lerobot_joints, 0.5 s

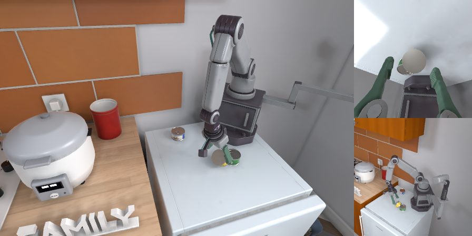R joints 5 49 123 16 29 4, 276 7 87, -34 16 -93, -41 -91 -1, 86. Camera 853 119 627, -74 -38 -56, -47 88 2
{"j1.pos": 4.6, "j2.pos": 49.3, "j3.pos": 123.2, "j4.pos": 15.8, "j5.pos": 29.1, "j6.pos": 4.1, "grip.pos": 86}

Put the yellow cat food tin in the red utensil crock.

{"j1.pos": 3.8, "j2.pos": 56.0, "j3.pos": 124.1, "j4.pos": 21.7, "j5.pos": 21.8, "j6.pos": -1.5, "grip.pos": 86}
